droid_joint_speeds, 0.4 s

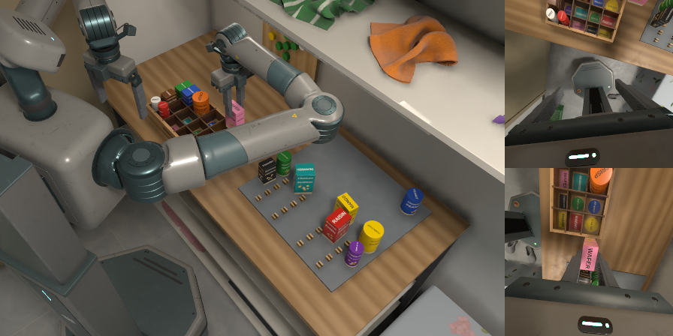R joints 89 44 -82 118 -87 97 7, 529 -203 211, 0 0 -100, 92 -38 0, 33. L joints 110 11 -72 137 -61 90 -51, 284 11 339, 0 0 -100, 0 -100 0, 128. Torso joints 693. Base. Camera -333 -711 1177, 55 28 -79, 46 -89 0

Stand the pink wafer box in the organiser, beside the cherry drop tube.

[0.01, -0.54, -0.01, -0.08, -0.01, 0.01, 0.45, 0.76, 0.00, 0.00, 0.00, 0.00, 0.00, 0.00, 0.00, 0.00, 0.000, 0.000, 0.000, 0.000]
